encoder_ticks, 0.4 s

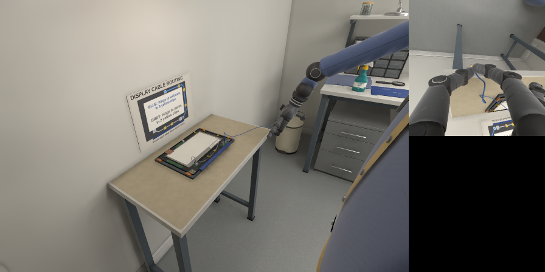R joints 81 87 -113 102 -37 5 -1, 604 -640 855, 31 28 -91, -27 94 19, 56, tips 0 -17 179, 15 0 170, -15 122 159. Torso joints 829. Base. Camera 164 329 1468, 61 -59 -52, -72 -70 -5
2971,3037,765,3204,1622,2105,2037,56,0,-17,179,15,0,170,-15,122,159,829,0,0,2048

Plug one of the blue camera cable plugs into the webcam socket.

3003,2994,790,3094,1562,2251,1952,40,0,-6,174,15,-16,159,-15,122,159,830,0,0,2048
